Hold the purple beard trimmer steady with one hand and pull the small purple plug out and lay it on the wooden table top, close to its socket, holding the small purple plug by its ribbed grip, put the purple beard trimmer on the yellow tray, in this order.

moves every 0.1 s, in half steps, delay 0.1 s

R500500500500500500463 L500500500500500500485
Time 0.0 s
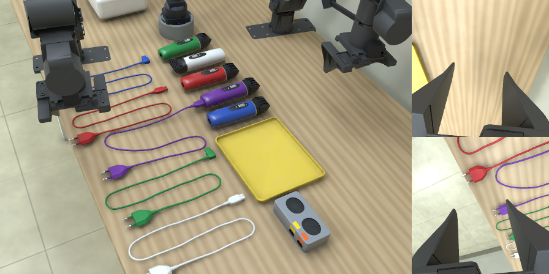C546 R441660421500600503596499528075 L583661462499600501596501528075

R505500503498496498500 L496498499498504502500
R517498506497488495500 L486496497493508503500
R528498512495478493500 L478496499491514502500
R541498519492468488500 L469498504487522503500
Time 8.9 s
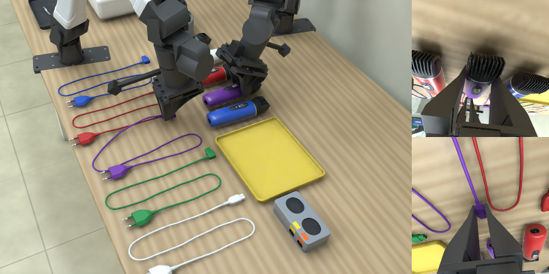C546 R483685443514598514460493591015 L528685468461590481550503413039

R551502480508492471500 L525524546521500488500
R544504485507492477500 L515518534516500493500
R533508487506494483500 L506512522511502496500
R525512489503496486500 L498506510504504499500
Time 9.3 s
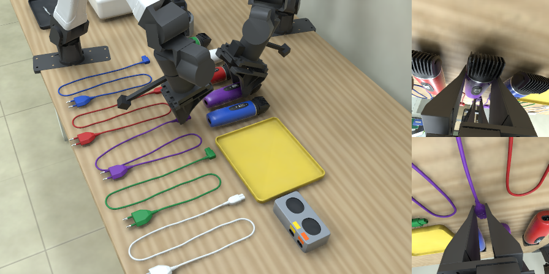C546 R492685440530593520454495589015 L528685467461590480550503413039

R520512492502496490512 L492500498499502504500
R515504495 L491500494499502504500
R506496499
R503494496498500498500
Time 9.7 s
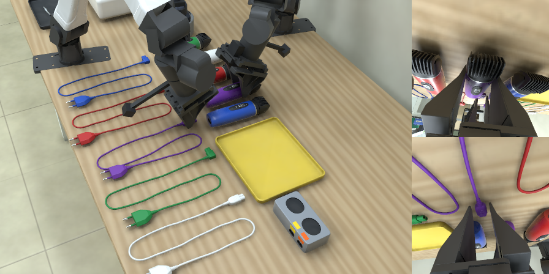C546 R495686440534591523452496588027 L527685467460589480549503413039

R502496498
hold
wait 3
R499476496 L491474492497500504500
R494454491499500496500 L490446490495496503500
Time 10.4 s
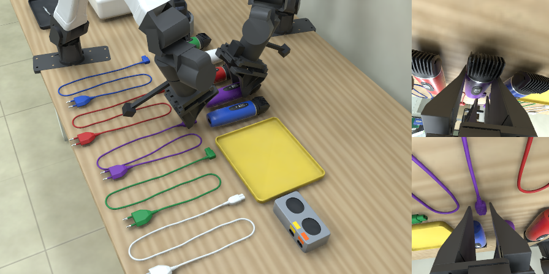C546 R495686440534591523452496588027 L527685467460589480549503413039

R486430487 L493416486493494503500
R475418481 L496402481489492502500
R459416471 L501416465492482500500
R444420464 L508444451494474501500
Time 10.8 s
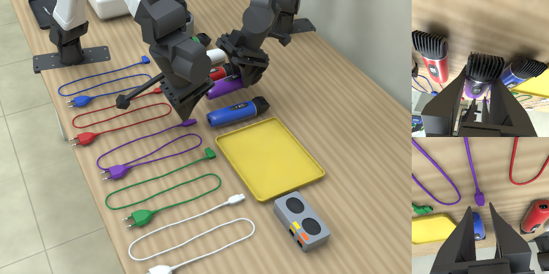C546 R492679439534591523452495588027 L527678467461590481551504414039

R438432463 L514466431494466501500
R443442468 L522482415494462501500
R456452477 L523492409494458501500
R471460484497498495500 L523494409492458500500
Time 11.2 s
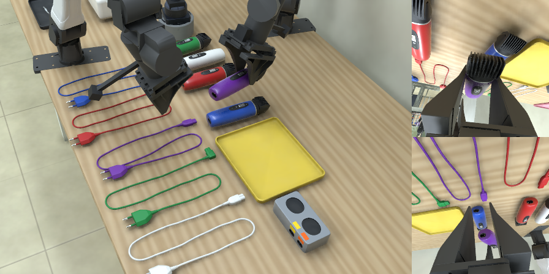C546 R480667431534591523452496588027 L530669457467590471568501427039

R484470490 L523492409492460500500
L522490406492460500500
L523490407492460500500
L524492413494460499500
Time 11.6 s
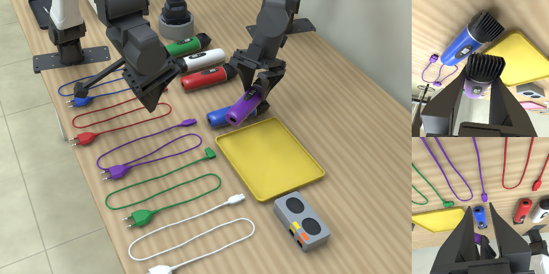C546 R476664429534591523452496588027 L535670443477590463585500447039

L526498424494460499500
L523506431494462499500
L520516435494470501500
L514524431490478500500
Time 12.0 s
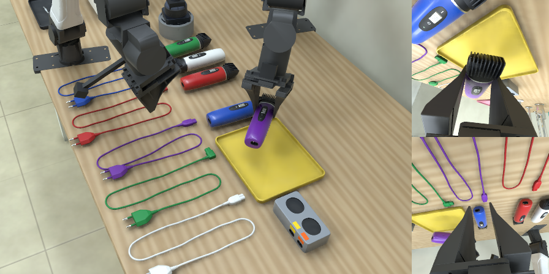C546 R476664429534591523452496588027 L539671430488590458596499470039

L513526439490484500500
L508520451490486500500
L506508462
hold
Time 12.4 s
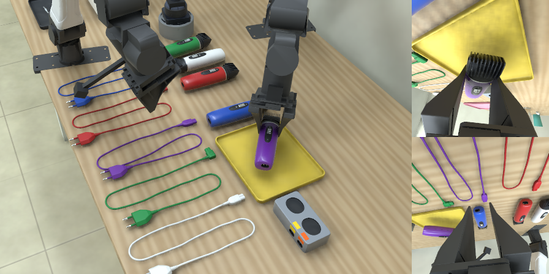C546 R476664429534591523452496588027 L541678423493590457598498481039

hold
hold
L501502486493496505500
L497516493495496505500
L499524496495498505500
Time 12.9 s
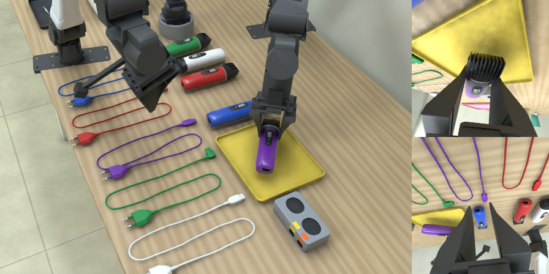C546 R476664429534591523452496588027 L541679422493590456598499482039

L499520494493498505521
L498510491
L498500489493498505500
hold
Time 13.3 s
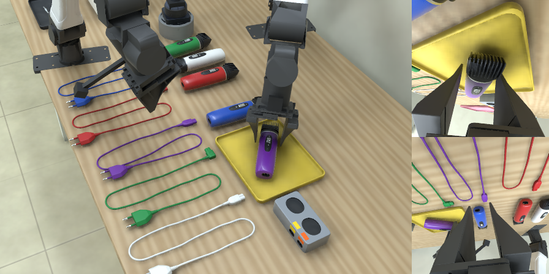C546 R476664429534591523452496588027 L541684422492589455598500483060

hold
L500496500
hold
hold
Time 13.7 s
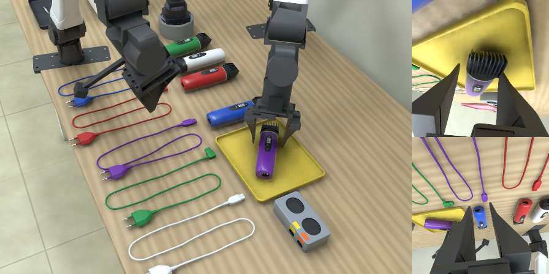C546 R476664429534591523452496588027 L541684422492588454599500483060

hold
L499480506500498502500
L499464514
L505444526
L508430532497500504500
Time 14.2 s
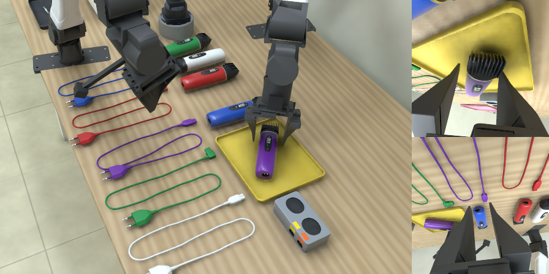C546 R476664429534591523452496588027 L541683423492589455599500483060

L508424549
L511428564
L514436570502500500500
L514446568
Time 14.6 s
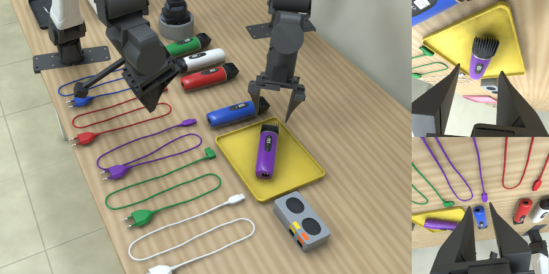C546 R476664429534591523452496588027 L542670430491588453599501483060

L511462553
L510474541
L507486526
hold
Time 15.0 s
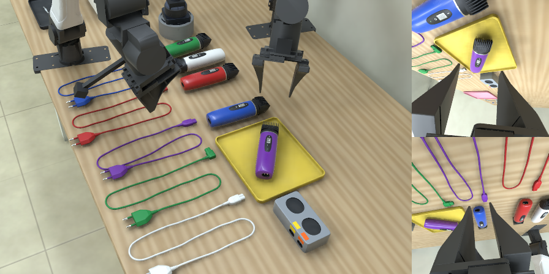C546 R476664429534591523452496588027 L544662439491588453599501483060

hold
hold
hold
hold
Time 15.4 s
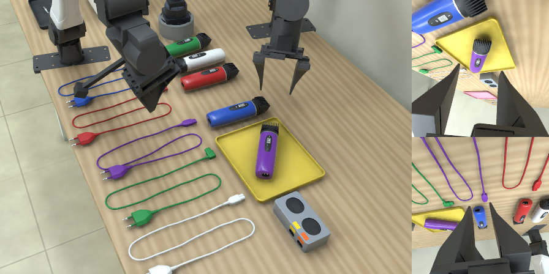C546 R476664429534591523452496588027 L544662440491588454599501483060

hold
hold
hold
hold
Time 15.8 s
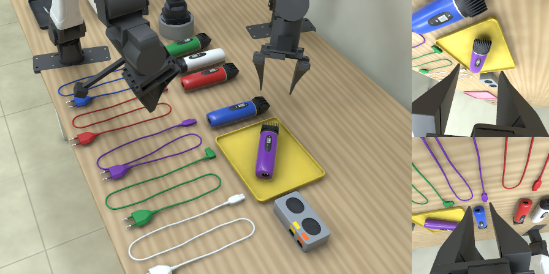C546 R476664429534591523452496588027 L544662440491588454599501483060

done
